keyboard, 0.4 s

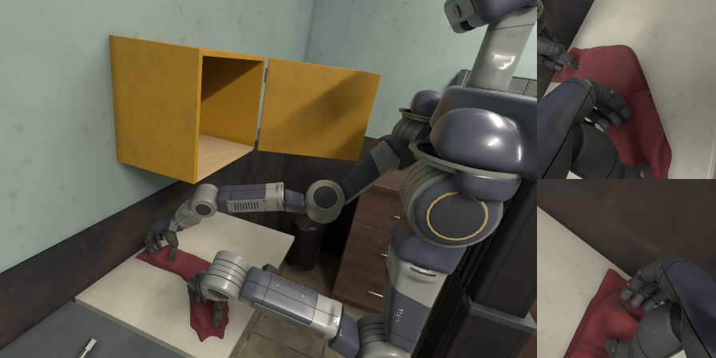R -235 567 714, -5 100 2, -94 -5 33, 45, tips 15 17 124, 21 77 125, 4 76 125, -13 77 121, -27 79 109. L -56 568 532, -1 100 3, 39 3 -92, 56, tips 15 -11 125, 21 -82 126, 4 -82 125, -13 -82 122, -28 -84 109. Base. Camera 1428, 5 38 92, 99 -14 0

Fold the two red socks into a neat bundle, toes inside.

R> a4 w1 x1 L> r1 s4 x1
